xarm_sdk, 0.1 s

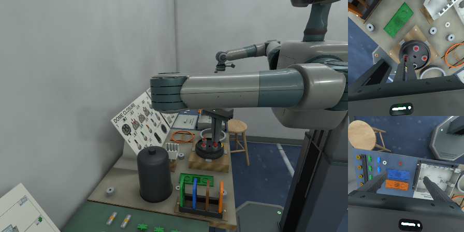R 351 -604 169, 0 0 -100, 0 100 0, 128. L 365 23 138, 0 0 -100, 83 -56 0, 6. Base. Camera 373 785 601, 22 -88 -41, -97 -22 -4
right.set_servo_cartesian([351.4, -604.5, 169.2, 180.0, -0.1, 180.0])
right.set_gripper_position(850)
left.set_servo_cartesian([365.2, 23.4, 137.7, 179.7, 0.0, 55.9])
left.set_gripper_position(43)
base.move(0.0, 0.0, 0.0)

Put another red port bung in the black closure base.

right.set_servo_cartesian([351.4, -604.5, 169.1, 180.0, 0.0, 180.0])
left.set_servo_cartesian([366.8, 23.7, 136.1, 179.7, -0.1, 55.8])
left.set_gripper_position(0)
